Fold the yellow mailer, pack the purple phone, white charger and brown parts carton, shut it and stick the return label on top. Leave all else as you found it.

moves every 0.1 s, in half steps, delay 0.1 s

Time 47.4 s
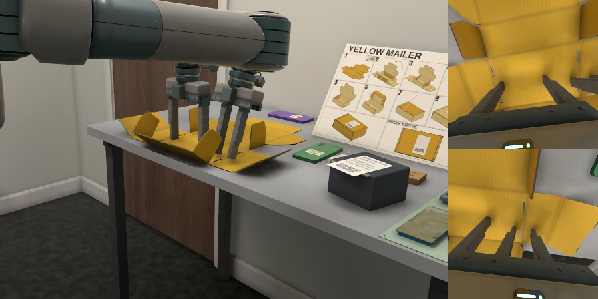C518 R502598537480596480571500430040e516519467 L478600567500600500572500431106e399505587

R556456552530500470500
R570456567530500470500
R580466579523500478500
R583478584515500486500
R576490578
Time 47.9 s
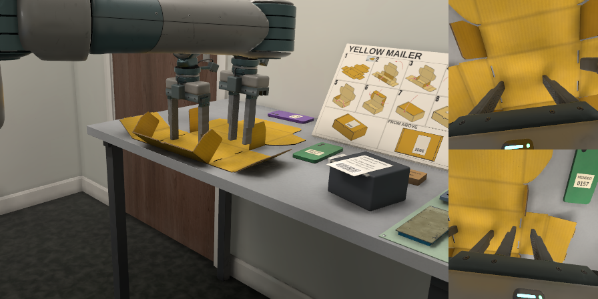C518 R516590550498600498571500430040e516513468 L478600567501600501572500431106e399505587

R564494565
R540498542
hold
hold
hold
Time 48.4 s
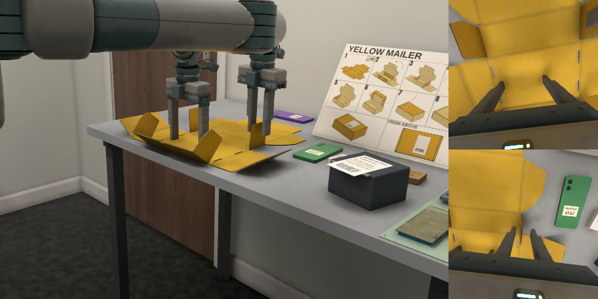C518 R526589560499600500571500430040e511513477 L478600567501600500572500431106e399505587

hold
R504500514500494500500
R508500524500490500500
R507500524500492500461
hold
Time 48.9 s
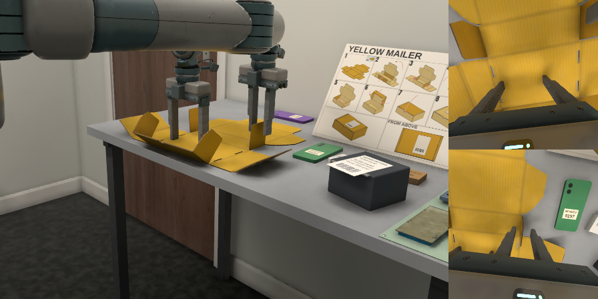C518 R527589563500600500573501432039e508513480 L478600567501600501572500431106e399505587

hold
hold
R501498496501500498500
R498494495502500494500
R491488488505500491500
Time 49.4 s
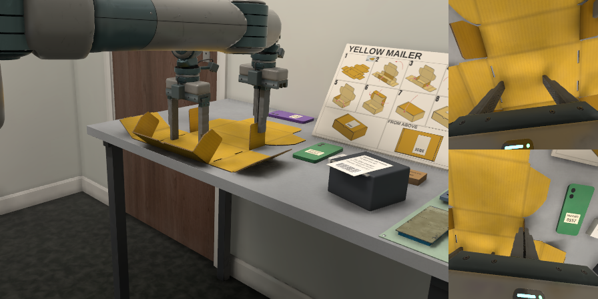C518 R527589564499600501574501433002e508514481 L478600567501600501572500431106e399505587

R482482479511500487500
R475478470514498486500
R466478463515498486500
R461480461515498488500
R457486459515496488500
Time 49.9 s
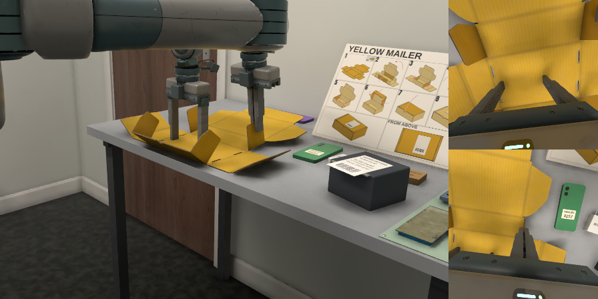C518 R524586560511599512573500432003e518510465 L477600566500600500570500428106e399505587

R457496459515496488500
R455504459513496488500
R457514459512496489500
R456524461512496489500
R460534463512496489500
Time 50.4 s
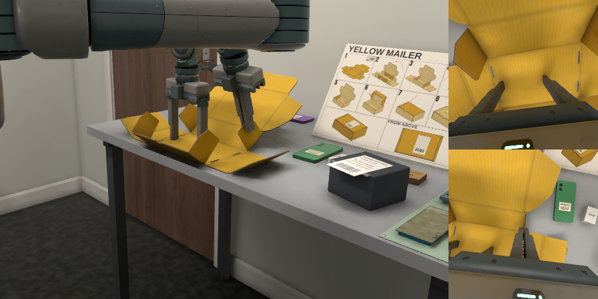C518 R517585552524594526573500432003e524510453 L477600566500600500569500428106e399505587

R461544465510496489500
R464552468510496489500
R469558472511496487500e505536480
R476558479510496489500
R482552485506496494500
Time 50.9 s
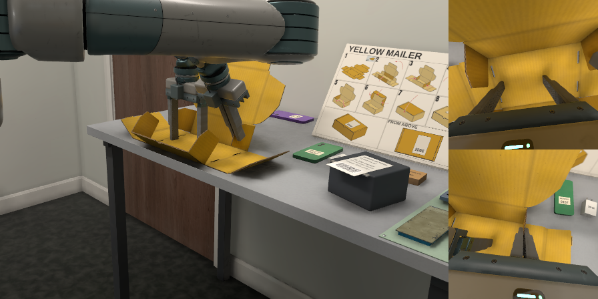C518 R512589547534587537573500432003e525514448 L477600566500600500569500428106e399505587

R488542492
R492532497497498501500
R496524501497498503500
R497520503
hold
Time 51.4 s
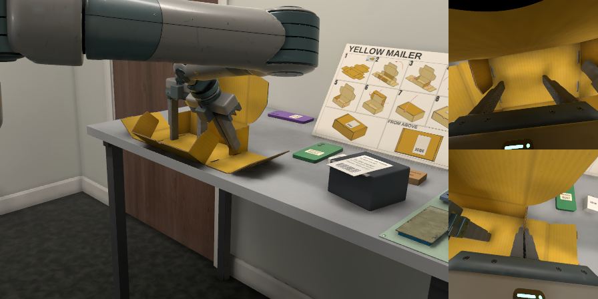C518 R509594544538583541574500432002e525518446 L477600566500600500569500428106e399505587

hold
L495494502
L493462502
L490418499500490500500
L486378493500482500500
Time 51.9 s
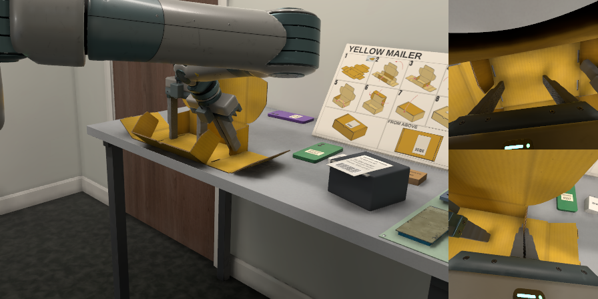C518 R510595546537583541574500433002e526518446 L477595567500600500571500430106e398502588

L473370493500460500500e469420510
L463384497496436499521e459422513
L452420509494408498500
L445458517492390497500
L442484520490378499500
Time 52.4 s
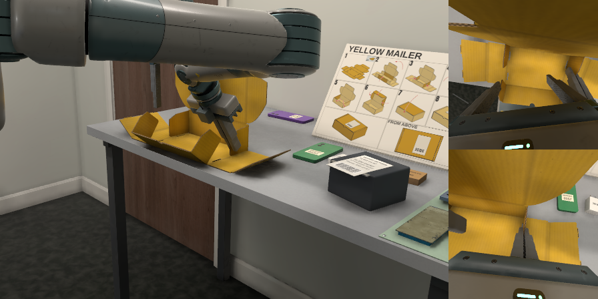C518 R510595546537583542574500433002e526518446 L469574567502600499596498472127e388487592

L441494522487374500500e435484528
L441496522487372502500
L443500522487378502500
L452524517490398499500
L464546513494426498500
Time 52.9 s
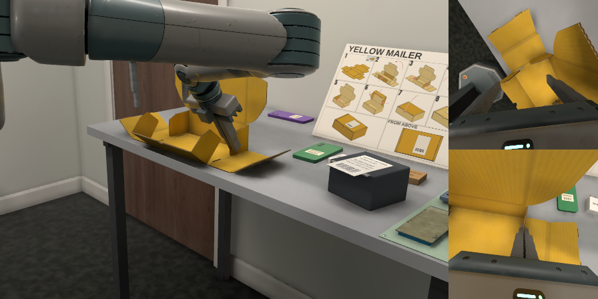C518 R510595546537583542574500433002e526518446 L458574571506600494586498551127e377484596

L479552505501458496500
L492540504505480493500
L506522508503494497500
L516510516497498501500
L524506521494500506500
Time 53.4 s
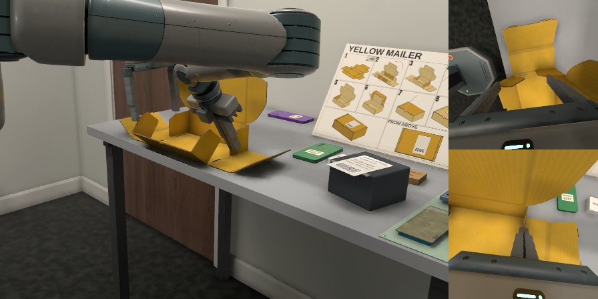C518 R510595546537583542574500433002e526518446 L455581573510599495570496571128e371487599

L527510525491500507500
L521516520493502508500e535522491
L511522512494500506500e528520493
L504520506499500504500
R496512494496500505533
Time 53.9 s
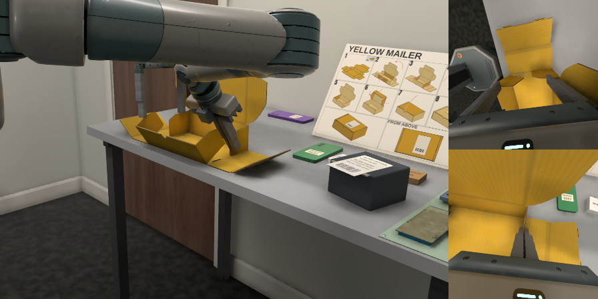C518 R510595545537583542574500433002e525518446 L459582576503599488570506571126e377490597

R495508496 L502520505499500502500
R499496497497500503500 L504520508499500502497
R500472500 L506520508
R501452498495500502500 L506522508499500502492
R498430493485504514500 L507524509
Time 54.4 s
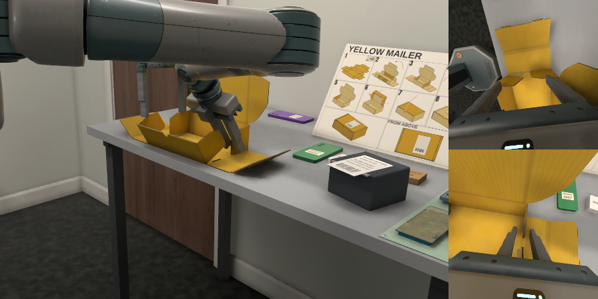C518 R509594545536584540574500433035e526518446 L460582578503599488570506571116e377490597

R498412487471506528500 L507524509502502501490
R503412473461506544500 L507526509503502499500
R512422460461504556500 L506526508504502495492
R531446441467500563500 L506528508506502496500
R552468425476498562465 L504526506506502494493
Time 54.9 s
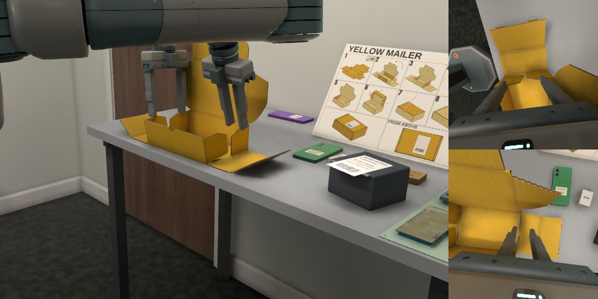C518 R511578540514597520571504430035e526505446 L462582580505599490570504571094e378491597

R574494411491496550500 L501528503
R587514403501498534500 L498524499503502499497
R595530400509498522500 L496524499
R595538404512500515500
R576554423512500513500
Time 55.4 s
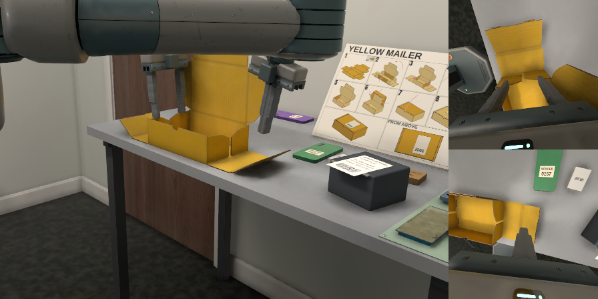C518 R527578521484597516569523431000e530509428 L463583581508599493570499571081e377491597

R550564448511500510500e500538439
R526552473508500507500
hold
hold
R499502502
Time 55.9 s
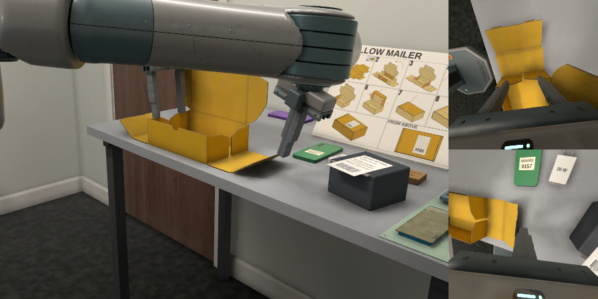C518 R536588512478595522568531433000e531516415 L463583581508599493570499571081e377490597

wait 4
R497498501
hold
hold
hold
R500520511500498500500
R502540520500496500500
R498546523
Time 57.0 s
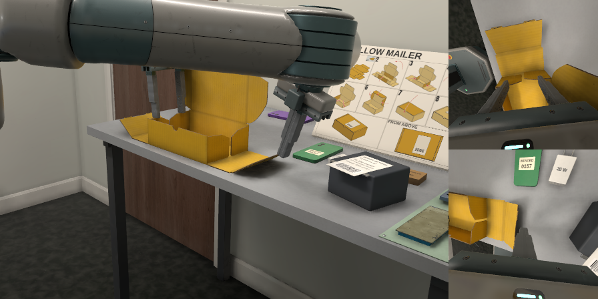C518 R536589513478595522568531434000e530517417 L463583581508599493570499571081e377491597

R493534519
R486516516
R480502521
R474488525
R472472526
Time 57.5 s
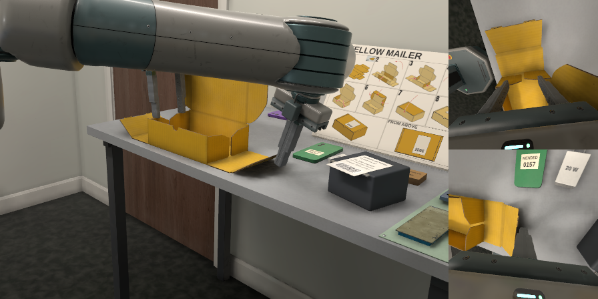C518 R534595517478595522569531434000e530519421 L463583581508599493570499571080e377490597

R471454528
R469442527498498499525
R471434528495498496500
R468432529493500491540
R468438531489500488525
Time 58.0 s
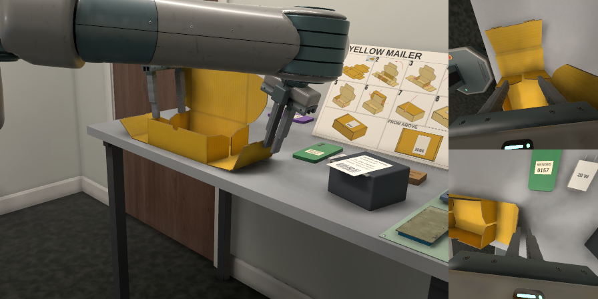C518 R529584522479596520570529434038e530514426 L463583581508599493570499571080e377490597

R465446534488500487500e495454556
R456454542486500486500
R446460551484500484500
R439470559484500484500
R436482562484500484500
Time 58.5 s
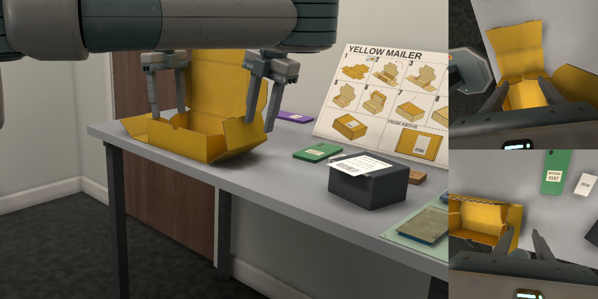C518 R521575529487598512572517432050e529506436 L463583581508599493570499571081e377490597

R436496560484500484500
R440508555485500482503
R449520548
R456530540494500494505
R468538531
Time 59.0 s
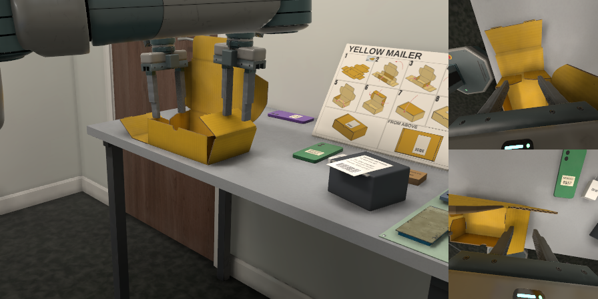C518 R508574542500600501573501431056e521502459 L463583581508599493570499571081e377490597

R476542521
R485544514
R491544507
R499546502
R504544495500500500495
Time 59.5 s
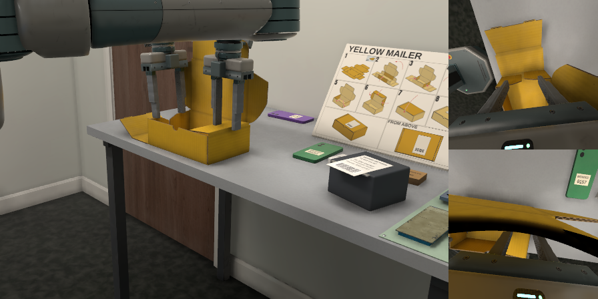C518 R503583546500600500572500431056e519507463 L463583581508599493570499571081e377490597

R509540493
R510536489500500500490
R513528488e503512492
R513522488500500500488e505506493
R512514489
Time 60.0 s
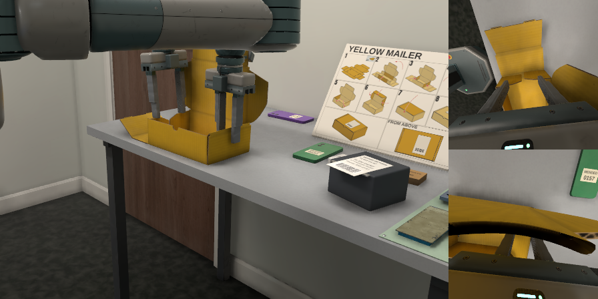C518 R505590544500600500573500431030e520510461 L463583581508599493570499571080e377490597

R510510491
R506506494
hold
hold
R504504495498500499485
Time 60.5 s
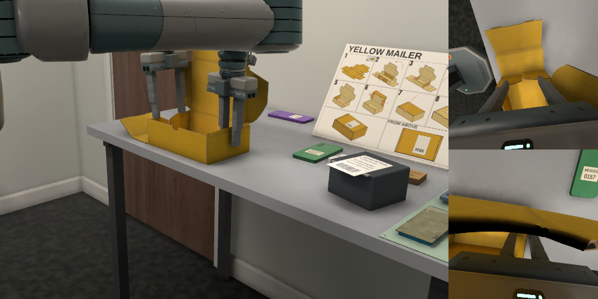C518 R506592544499600501573501431030e521511460 L463583581508599493570499571080e377491597

hold
hold
hold
R504502495499500497490
R504502495499500497490
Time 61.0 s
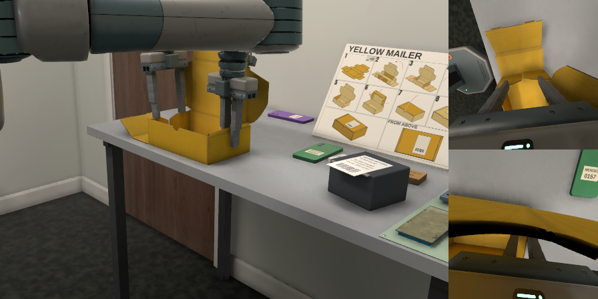C518 R506592544499600501573501431021e520511460 L463583581508599493571499571081e377491597

R503502497498500499490
hold
hold
hold
hold
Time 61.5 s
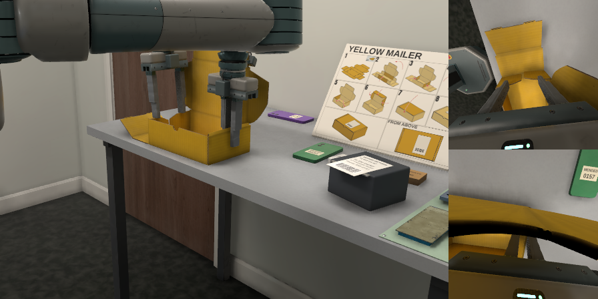C518 R506592543500600500573500431017e520511460 L463583581508599493571499571081e377491597

hold
hold
L494506498
L492488493503504503500
L482458472516520502500
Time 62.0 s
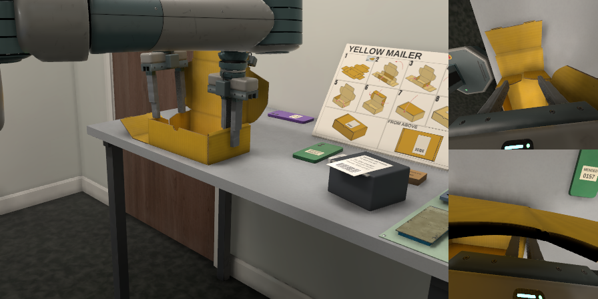C518 R507592543500600500573500431015e520511460 L463583581508599493571499571081e377491597

L473430444531542496500
L481420417543574486500e502410477
L495434399550602477460
R499500497501500498492 L508452393553618476460
L518464390557622478460
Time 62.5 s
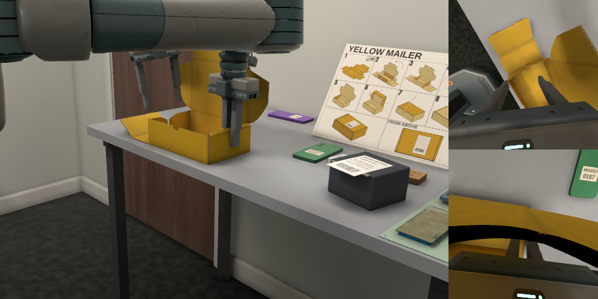C518 R507592543500600500573500431014e520510460 L461571567518597514593479530059e377475593

R498500499500500500504 L535472389564616480460e563458454
L555480386567606483460e597466437
L585494390563584484488e629484418
L608508398556562486500e644506404
L624518406550546486500e651524390
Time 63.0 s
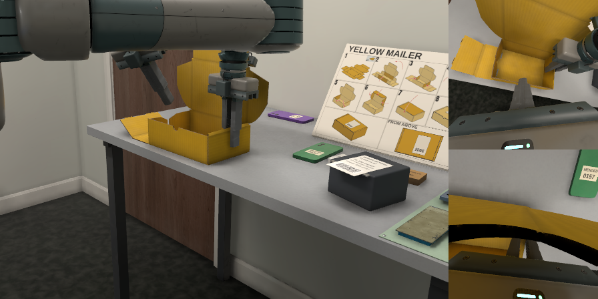C518 R507592543500600500573500431013e520510460 L472566545547582531580474447000e397469579

L627524416547536487500e642532385
L612536440537528490500
R498498499501500498504 L592546467528518493500
L556540490517510495500
hold
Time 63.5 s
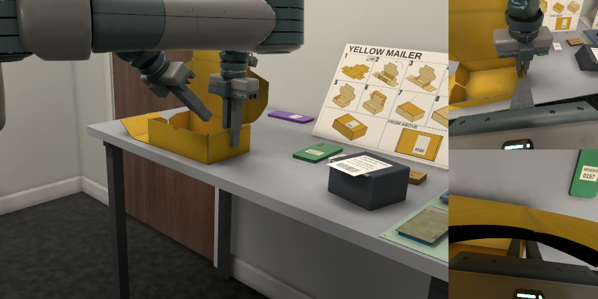C518 R507592543500600500573500431012e520510460 L496574531561569540564488424000e420477561

hold
hold
hold
hold
R498500499500500500500
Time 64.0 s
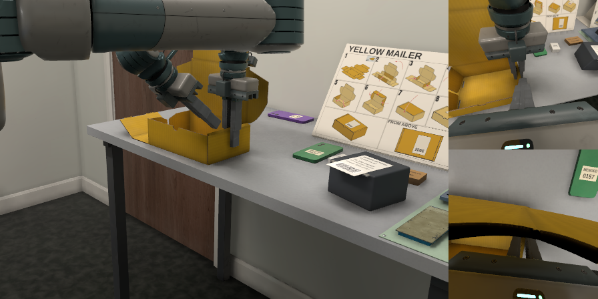C518 R507592543500600500573500431011e521510460 L498576531562567541563489423000e421478560

hold
R498498499
hold
hold
hold
